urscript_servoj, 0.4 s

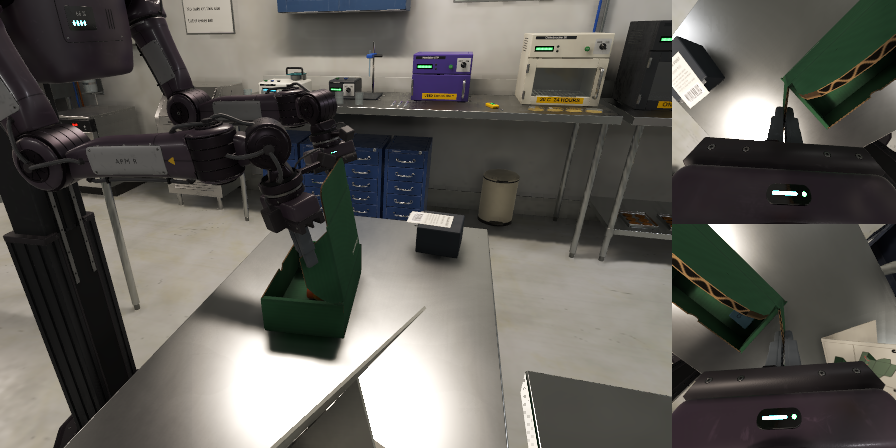R joints 18 -2 2 80 -24 -83 -26, 589 -178 189, 25 8 -97, 74 -66 14, 2. L joints 19 -2 -8 79 -20 -82 -20, 589 118 188, 25 -8 -97, -74 -66 -14, 2. Torso joints 940. Base. Camera 760 -782 544, -18 89 -42, 98 19 -1
servoj([0.3117, -0.0275, 0.0284, 1.4015, -0.4257, -1.4491, -0.4513]) # right
rq_move(250) # right
servoj([0.3316, -0.0385, -0.1384, 1.3729, -0.3553, -1.4348, -0.3502]) # left
rq_move(250) # left
set_torso([0.940])
set_base([0.000, 0.000, 0.0000])

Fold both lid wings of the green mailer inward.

servoj([0.1832, 0.0007, -0.1462, 1.5346, -0.0851, -1.3773, -0.0728]) # right
rq_move(255) # right
servoj([0.2317, 0.0056, -0.3340, 1.4879, -0.0036, -1.3723, 0.0314]) # left
rq_move(255) # left
